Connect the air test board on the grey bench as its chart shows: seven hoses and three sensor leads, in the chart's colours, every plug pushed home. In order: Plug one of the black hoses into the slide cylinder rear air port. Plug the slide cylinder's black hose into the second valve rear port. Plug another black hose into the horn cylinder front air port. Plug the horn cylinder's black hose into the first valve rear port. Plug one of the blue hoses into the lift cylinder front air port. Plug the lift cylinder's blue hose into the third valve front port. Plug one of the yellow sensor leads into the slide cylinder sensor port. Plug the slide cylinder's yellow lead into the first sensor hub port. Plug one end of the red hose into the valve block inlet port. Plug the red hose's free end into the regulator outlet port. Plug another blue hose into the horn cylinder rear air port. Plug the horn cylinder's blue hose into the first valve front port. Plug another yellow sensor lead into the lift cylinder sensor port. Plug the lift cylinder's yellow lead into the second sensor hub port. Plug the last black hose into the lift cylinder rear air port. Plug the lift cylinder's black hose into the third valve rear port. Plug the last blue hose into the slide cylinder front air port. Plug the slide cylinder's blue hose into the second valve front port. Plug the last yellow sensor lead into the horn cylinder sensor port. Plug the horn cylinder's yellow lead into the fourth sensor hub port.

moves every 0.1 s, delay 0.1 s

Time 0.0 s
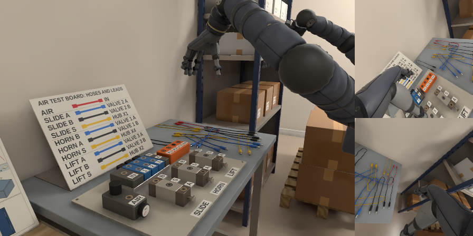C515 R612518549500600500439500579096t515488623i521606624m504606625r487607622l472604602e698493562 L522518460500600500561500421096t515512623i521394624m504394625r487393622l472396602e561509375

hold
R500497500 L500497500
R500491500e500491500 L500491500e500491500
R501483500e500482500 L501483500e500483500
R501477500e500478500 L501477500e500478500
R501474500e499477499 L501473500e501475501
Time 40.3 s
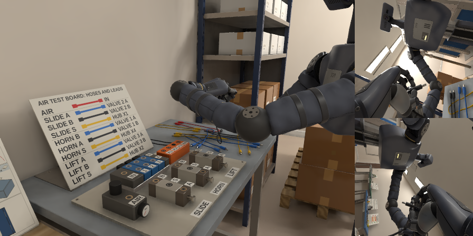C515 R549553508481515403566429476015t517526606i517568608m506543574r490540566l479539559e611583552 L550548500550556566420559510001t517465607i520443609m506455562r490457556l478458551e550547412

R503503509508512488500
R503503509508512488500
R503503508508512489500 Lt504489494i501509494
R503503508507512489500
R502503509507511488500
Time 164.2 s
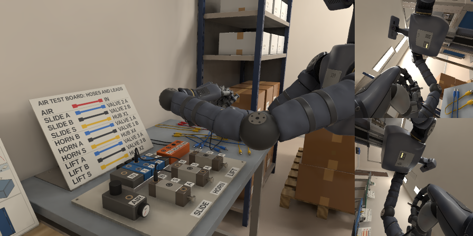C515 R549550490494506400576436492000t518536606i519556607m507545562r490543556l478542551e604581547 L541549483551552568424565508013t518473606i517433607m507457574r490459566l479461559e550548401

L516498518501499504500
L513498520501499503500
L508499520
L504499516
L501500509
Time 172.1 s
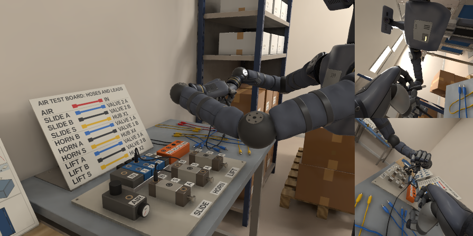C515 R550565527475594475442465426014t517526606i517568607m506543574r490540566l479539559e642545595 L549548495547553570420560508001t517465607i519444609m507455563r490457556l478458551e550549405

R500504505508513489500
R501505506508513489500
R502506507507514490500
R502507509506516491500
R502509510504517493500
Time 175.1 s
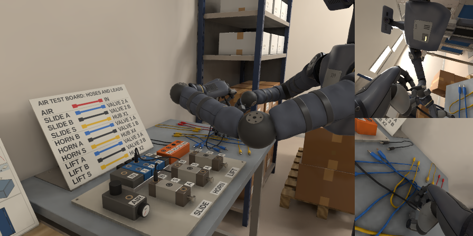C515 R557604551500600500406500534014t517526606i517568607m506543574r490540566l479539559e645553592 L549548495547553570420560508001t517465607i519444609m507455563r490457556l478458551e550549405

Rt500505500
Ri500495500
Ri500495500
Ri500495500
Rt501501500i501495500
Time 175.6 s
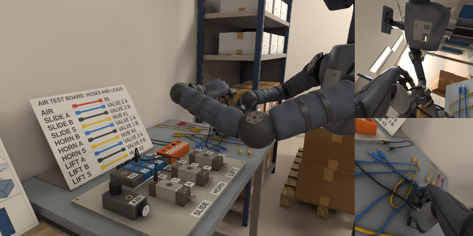C515 R557604551500600501406500534006t517531606i518562608m506543574r490540566l479539559e645553592 L549548495547553570420560508001t517465607i519444609m507455563r490457556l478458551e550549405

Rt501502500i501495500
Rt500503500i500495500
Rt500504500i501495500
Rt500502498i500497498
Rt501510494i502490493m500500498r500500497l500500498
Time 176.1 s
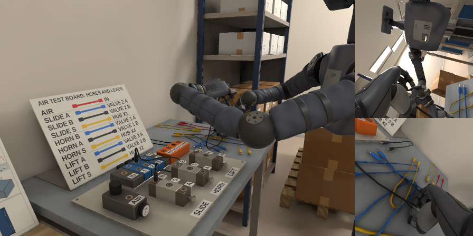C515 R557603551500600501406500534002t518534607i519557609m506543574r490540566l479539559e645553592 L549548495547553570420560508001t517465607i519444609m507455563r490457556l478458551e550549405

Rt502518489i503483488m500500497
R500498500t502519489i504482488m500500497r500500497l500500497 L500500499
R500485500497499501500t503520489i504481488m500500497r500500497 L498501493499495502500
R500470500494498502500m500500497r500500497l501501498e506476511 L495502487497489503500
R499461497491496504500m500500497r500500497l501501498 L493502481496485504500
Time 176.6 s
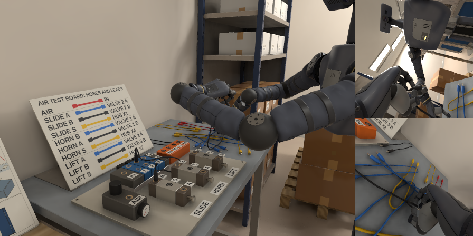C515 R557599551499600497406500533000t517536605i519556607m506543570r490540562l479540556e646551592 L548549494542555572419559503001t517465607i519444609m507455563r490457556l478458551e550549403

R497459494488495505500m500500497r500500497l500501498 L492503478496483505500
R493464488486494505500 L492504479496483505500
R489470483485494505500i504481487m500500497r500501497l500500498 L491503480496483505500e511497459
R486476480484493506500 L491504480496482505500e512494459
R485478478483493506500m500500497l500501498 L491504479496482505500
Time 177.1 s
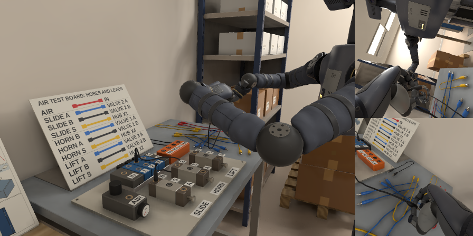C515 R553580544491596473403498524000t517536605i519556608m506543566r490540558l479541553e649540596 L542551483512564576418550472001t517465607i519444609m507455563r490457556l478458551e555549381

R486479478484493506500 L492504479496483505500
R486479478484493506500m500501498r499501499 L492503480496483505500
R486479477484494506500 L492504480496482505500
R485479477484494506500 L491504480496482505500
R485480478484493506500m500501500r500502499l500500499 L491504481496483505500
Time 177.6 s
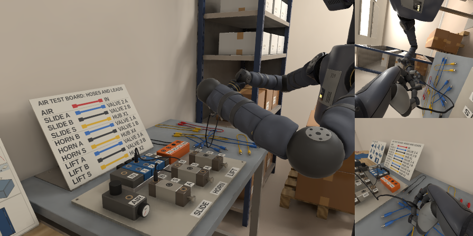C515 R545567530486582444401492512000t517536605i519556608m506544563r490541557l478542552e645544595 L536553471480569569429539441001t517465607i519444609m507455563r490457556l478458551e563546361

R485480477484493506500 L491504481496483505500e516484475
R485480477483494506500 L491504481495482505500
R485480477483494507500 L491504481495482505500t503481488i504518487
R485480477484493507500 L492504481496482505500
R485480477484493506500 L491504481496482505500
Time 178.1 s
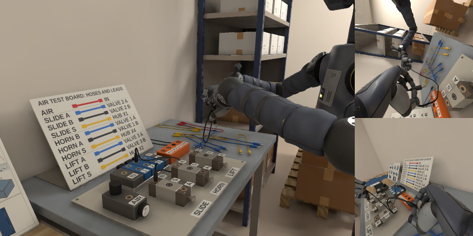C515 R536555517487559420402482503000t517536605i519556608m506545563r490543556l478542551e636554590 L529556460453571552450527418001t517465607i519444609m507455563r490457556l478458551e572537348

R485480477484494506500 L491505482495483505500
R485480476484494506500 L491505482495483505500
R485480476484493506500 L491505482496482505500
R484481476484493506500 L490504482496482505500
R484481476484494506500 L490505481495482505500
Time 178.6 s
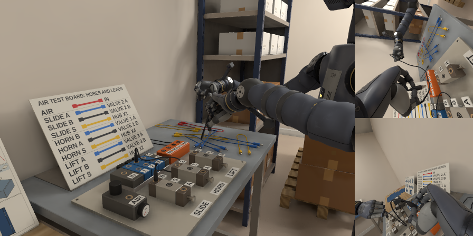C515 R528543503494530405404471497000t517536605i519556608m506545563r490543556l478542551e623567579 L523559449433569526479516404001t517465607i519444609m507455563r490457556l478458551e579532341

R484481475484494506500 L489505481495482505500
R484480475484494506500 L489504482496482506500t502480488i504519487
R485481476485494506500 L490505483496482506500t503478486i505521485
R487484479487494505500 L491510482496483505500
R490487483489496504500 L493517483496485505500i505521484
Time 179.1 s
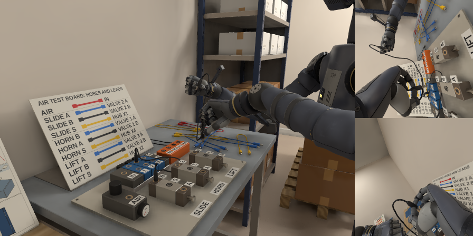C515 R519531489504501400409459496000t517536605i519556608m506545563r490543556l478542551e609578558 L517561438422563496511507401000t517465607i518444609m507455563r490457556l478458551e581536340

R495492491494498502500 L498526487497489503500
L503533492498494502500
L505532496
L506527497
L503517498
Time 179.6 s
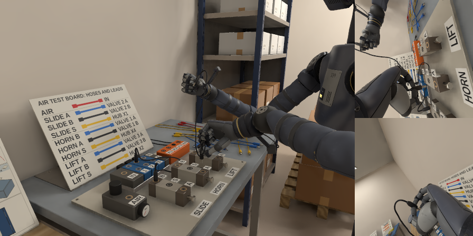C515 R517528486507494400410456496000t517536605i519556608m506545563r490543556l478542551e604580550 L517576432421559483525505403000t517465607i519445609m507455563r490457556l478458551e584544341

R500500499 L501506499
hold
hold
hold
hold
R500500500t504519490i505481486
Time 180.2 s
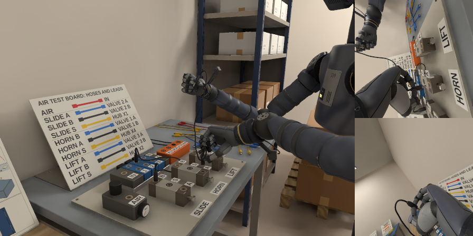C515 R517528486507494400410456496000t517536605i519556608m506545563r490543556l478542551e604580550 L518579431421559483524504403000t517465607i519445609m507455563r490457556l478458551e585545340

hold
hold
hold
hold
L501504500500500501500
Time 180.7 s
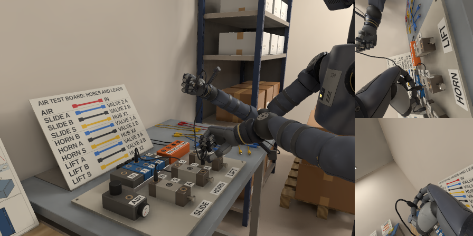C515 R517528486507494400410456496000t518536605i519556608m506545563r490543556l478542551e604580550 L518579431421559483524504403000t517465607i519445609m507455563r490457556l478458551e585545340

L501508500
L501509500500500501500
L500508500
hold
hold
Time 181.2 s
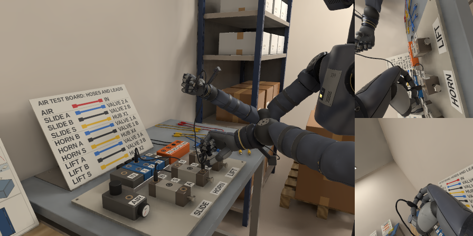C515 R517528486507494400410456496000t518536605i519556608m506545563r490543556l478542551e604580550 L518583431420558483524505403000t517465607i518444609m507455563r490457556l478458551e586547340

hold
L500505499
L500507499e500499499
L500509498
L500509498
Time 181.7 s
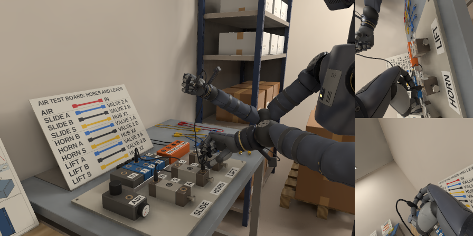C515 R518528486507494400410456496000t518536605i519556608m506545563r490543556l478542551e604580550 L518584431420557483524505403000t517465607i518444609m507455563r490457556l478458551e586547340

L500511497
L500513497
L500515496
L500516496
L499512496
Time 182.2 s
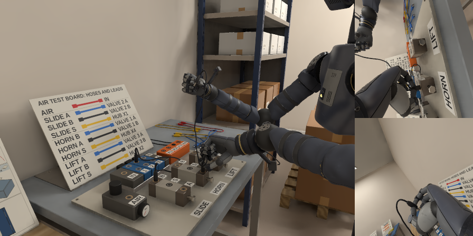C515 R518528486507494400410456496000t518536605i519556608m506545563r490543556l478542551e604580550 L518586431419557483524506403000t515464606i518444609m507455563r490457556l478458551e587548340

hold
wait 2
L500506497
L500502499
L500499500
L500496501
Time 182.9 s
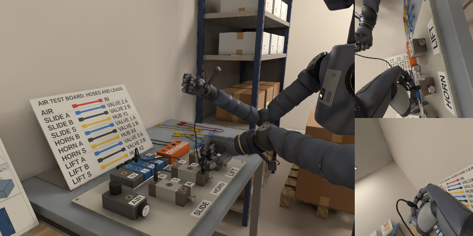C515 R517528486507494400410456496000t518536605i519556608m506545563r490543556l478542551e604580550 L518586431420558483524505403000t515464606i518444609m507455563r490457556l478458551e587548340

hold
hold
hold
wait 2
L501496501
hold
